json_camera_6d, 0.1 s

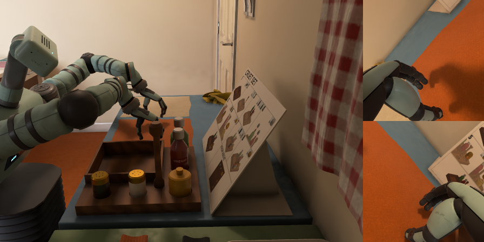R -110 54 1077, 2 93 37, 100 -2 0, 46, tips 13 10 104, 18 69 105, 4 68 105. L -111 -26 1282, 2 93 36, -100 2 1, 46, tips 13 -10 105, 18 -69 105, 4 -69 105. Base. Camera 482, -2 -93 -37
{"right": {"position": [-0.110, 0.054, 1.077], "rotation": [-0.007, -0.366, 0.931, 1.000, -0.025, -0.003], "gripper": 0.046, "thumb": [0.013, 0.010, 0.104], "index": [0.018, 0.069, 0.105], "middle": [0.004, 0.068, 0.105]}, "left": {"position": [-0.111, -0.026, 1.282], "rotation": [0.001, 0.363, -0.932, -1.000, 0.019, 0.006], "gripper": 0.046, "thumb": [0.013, -0.010, 0.105], "index": [0.018, -0.069, 0.105], "middle": [0.004, -0.069, 0.105]}, "base": [0.000, 0.000, 0.000]}

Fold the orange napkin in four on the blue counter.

{"right": {"position": [-0.110, 0.067, 1.082], "rotation": [-0.007, -0.369, 0.930, 1.000, -0.026, -0.002], "gripper": 0.046, "thumb": [0.013, 0.010, 0.104], "index": [0.018, 0.069, 0.105], "middle": [0.004, 0.068, 0.105]}, "left": {"position": [-0.111, -0.014, 1.287], "rotation": [-0.001, 0.365, -0.931, -1.000, 0.020, 0.009], "gripper": 0.046, "thumb": [0.013, -0.010, 0.105], "index": [0.018, -0.069, 0.105], "middle": [0.004, -0.068, 0.106]}, "base": [0.000, 0.000, 0.000]}
